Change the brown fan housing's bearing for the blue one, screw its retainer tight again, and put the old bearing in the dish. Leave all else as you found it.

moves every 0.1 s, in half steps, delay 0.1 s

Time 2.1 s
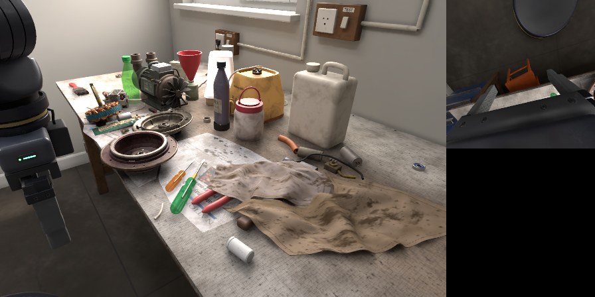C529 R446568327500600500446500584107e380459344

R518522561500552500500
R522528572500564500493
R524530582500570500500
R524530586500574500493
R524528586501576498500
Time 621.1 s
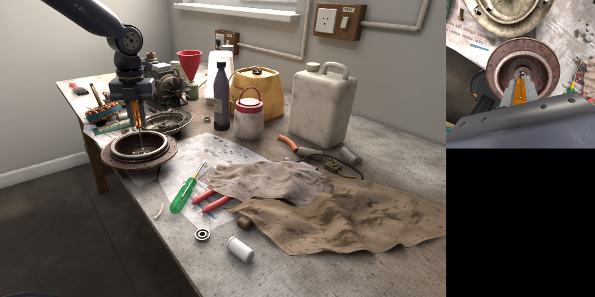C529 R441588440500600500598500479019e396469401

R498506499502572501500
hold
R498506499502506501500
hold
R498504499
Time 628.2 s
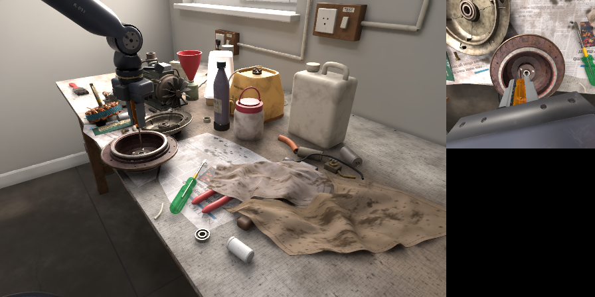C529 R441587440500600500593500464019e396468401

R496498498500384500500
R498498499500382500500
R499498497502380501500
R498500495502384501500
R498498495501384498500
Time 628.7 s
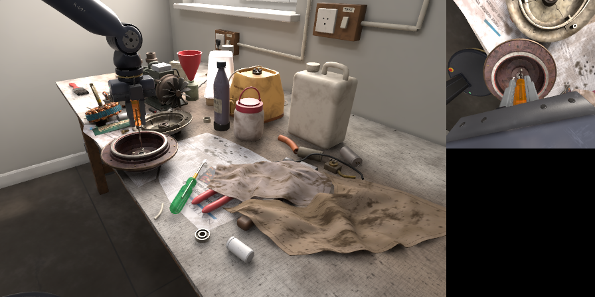C529 R441587440499600500581500559019e396468401

R499498497501380498500
R499498497500382500500
R500498496500384500500
R500498496500382500500
R499498497500382500500
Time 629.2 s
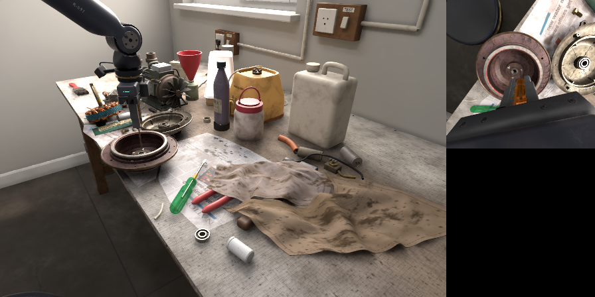C529 R441587440500600500472500596019e396468401

R501498498500380500500
R501498498501382498500
R501498498501382498500
R499498497500382500500
R501500498500380500500
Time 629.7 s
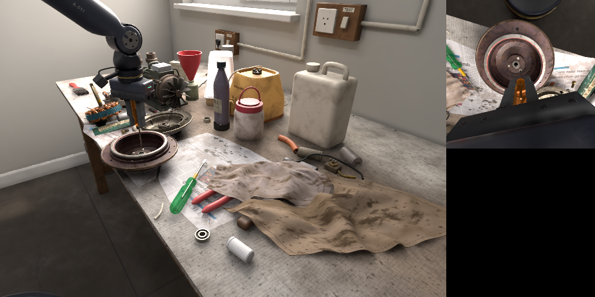C529 R441587439500600500401500517019e396468401

R501500498500380500500
R501498498500384500500
R500498500501382498500
R500498500503382499500
R498498499500380500500
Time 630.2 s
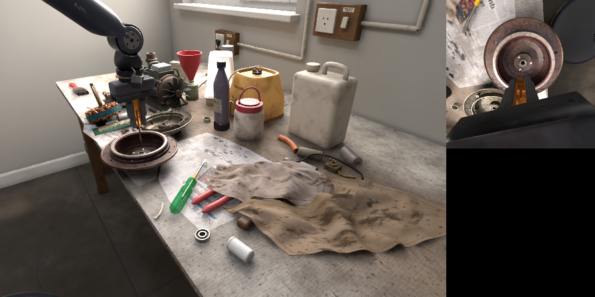C529 R441588440500600500433500425019e396468401

R498498499500382500500
R497498501500382500500
R500498500501392498500
R498504499503432499500
R498508499502484501500
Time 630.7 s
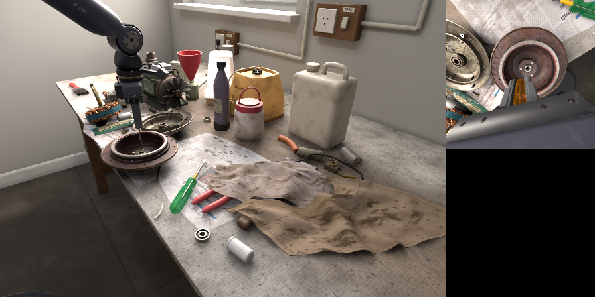C529 R441588440500600500537500407019e396469401

R499506497500546500500
R499504497500594500500
R500506496500616500500
R500506496499620502500
R498506495499620502500
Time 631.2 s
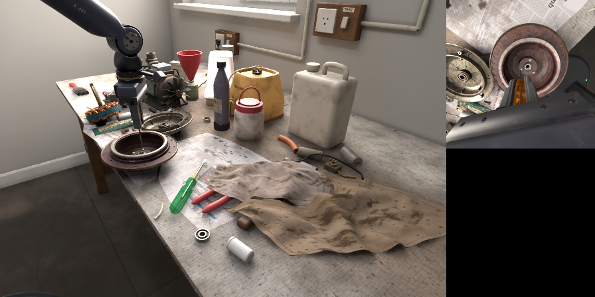C529 R441588440500600501490501401019e397469401

R498506495499622502500
R496506494499620502500
R495506496499620502500
R494506495498622504500
R494506495498620504500
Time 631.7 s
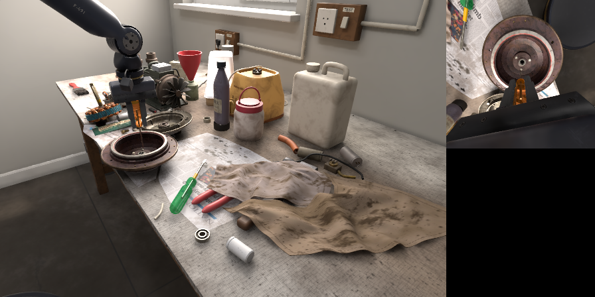C529 R442588440501600501403501477019e396469401

R494506495500620504500
R493506497501622503500
R493506497500622504500
R494506499500620504500
R494506499500622504500
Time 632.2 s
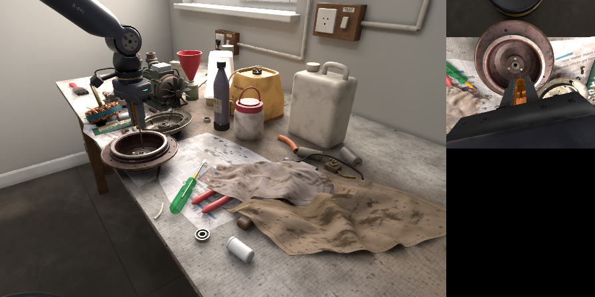C529 R441588440501600501428501570019e396468401

R494506499501620503500
R494506499501620503500
R493506501503620504500
R495506502503620504500
R496506500501620503500
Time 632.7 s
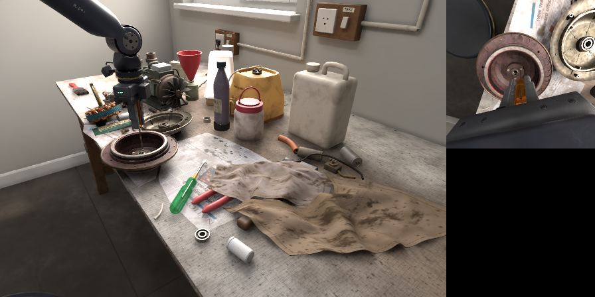C529 R441588440501600500531500595019e396469401

R498506499499622502500
R498506499500622500500
R497506496500620500500
R497506496501620503500
R499506497501622503500
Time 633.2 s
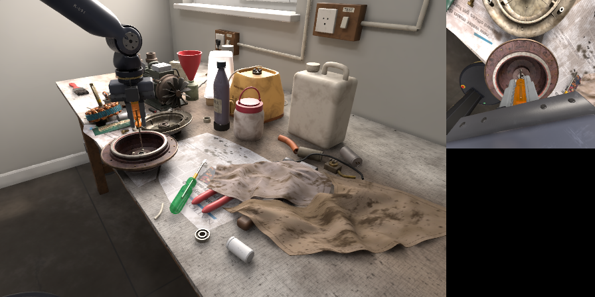C529 R441588440501600501599499513019e396469401

R497506496499612502500
R497506496499570502500
R497506496499526502500
hold
hold
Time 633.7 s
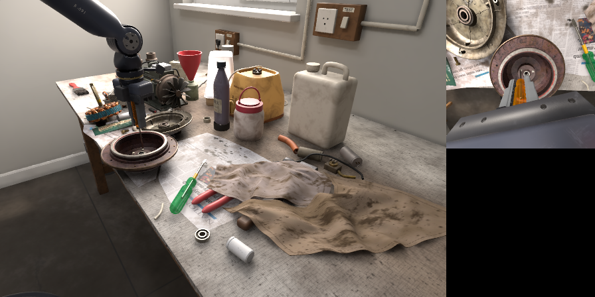C529 R442588440501600501581500441019e396469401

R495500497
R495494497499494502500
R497494496499452502500
R499496497500406500500
R498498499500386500500
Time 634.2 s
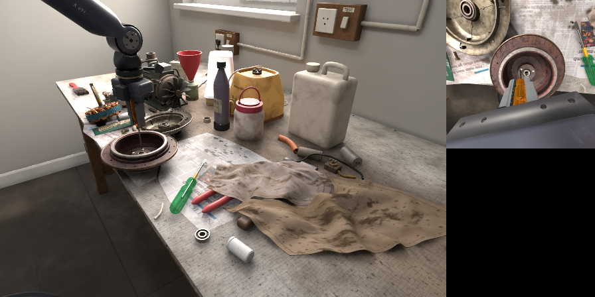C529 R441588440500600500593500463019e396469401

R496498498502382501500
R497498496502382501500
R500498496501382498500
R499498497501382498500
R497498496500382500500
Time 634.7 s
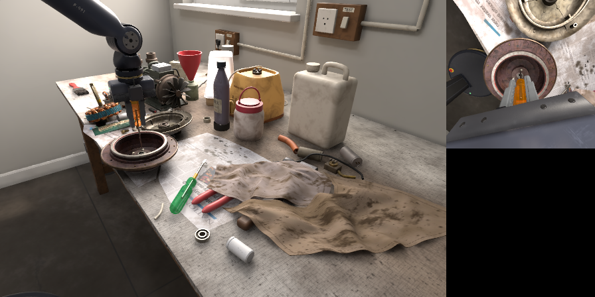C529 R441588440500600500574500568019e396468401

R497498496500384500500
R499498497500382500500
R500498496500382500500
R500500496500382500500
R499500497500382500500
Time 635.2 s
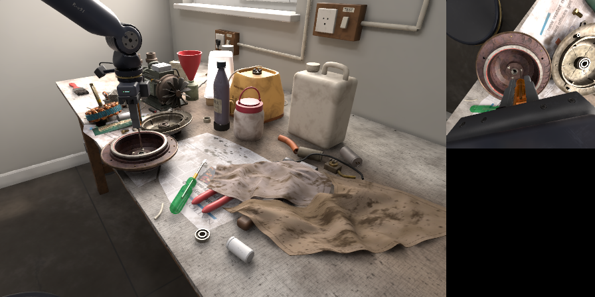C529 R441588440500600500482500598019e396468401

R501498498500380500500
R501498498500382500500
R502498496501382498500
R501498498503380499500
R501498498500382500500
